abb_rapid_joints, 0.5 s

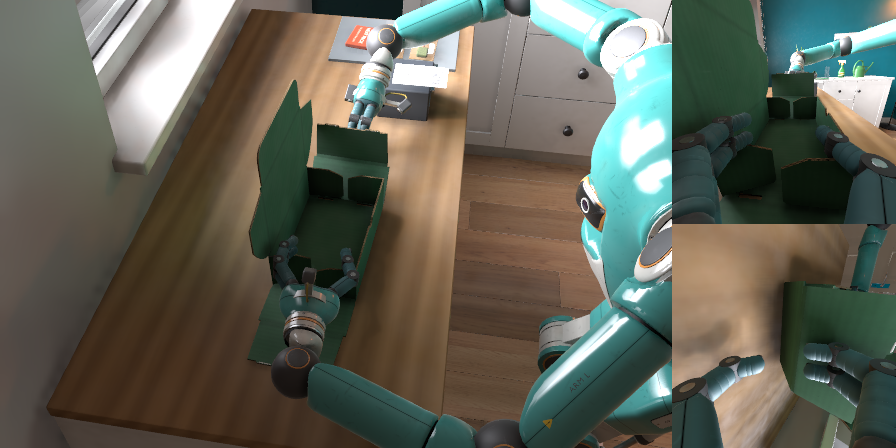R joints 79 79 -59 92 141 -49 -85, 562 -179 55, 13 83 -55, -7 56 83, 38, tips 0 -28 130, 12 27 130, -12 27 131. L joints 59 48 -21 76 139 -67 -1, 575 109 83, 6 -100 -2, -99 -5 -10, 70, tips 0 44 145, 12 -43 145, -12 -43 146. Torso joints 365. Base. Camera 402 896 951, 13 -70 -71, -99 -17 -1
T_ROB_R: MoveAbsJ [78.7,78.6,-59.2,91.7,141.3,-49.3,-84.8], vmax, fine, tool0;
T_ROB_R: g_MoveTo 37.7;
T_ROB_R: Set_thumb [0.0,-28.0,129.8];
T_ROB_R: Set_index [11.5,26.6,130.3];
T_ROB_R: Set_middle [-11.5,26.9,130.9];
T_ROB_L: MoveAbsJ [59.2,47.7,-21.3,75.8,138.5,-66.9,-0.9], vmax, fine, tool0;
T_ROB_L: g_MoveTo 69.6;
T_ROB_L: Set_thumb [0.0,43.8,144.6];
T_ROB_L: Set_index [11.5,-43.0,145.3];
T_ROB_L: Set_middle [-11.5,-42.7,145.9];
Set_torso [365.3];
Set_base [0.0,0.0,0.0];

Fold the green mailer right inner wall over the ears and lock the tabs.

T_ROB_R: MoveAbsJ [80.3,76.3,-60.1,92.5,138.5,-47.2,-81.5], vmax, fine, tool0;
T_ROB_R: g_MoveTo 38.6;
T_ROB_R: Set_thumb [0.0,-28.1,129.8];
T_ROB_R: Set_index [11.5,26.8,130.4];
T_ROB_R: Set_middle [-11.5,27.2,131.0];
T_ROB_L: MoveAbsJ [58.3,46.7,-21.3,74.4,138.1,-67.2,-2.9], vmax, fine, tool0;
T_ROB_L: g_MoveTo 77.5;
T_ROB_L: Set_thumb [0.0,47.8,145.6];
T_ROB_L: Set_index [11.5,-45.0,146.3];
T_ROB_L: Set_middle [-11.5,-49.1,146.5];
Set_base [-0.1,-0.1,0.0];
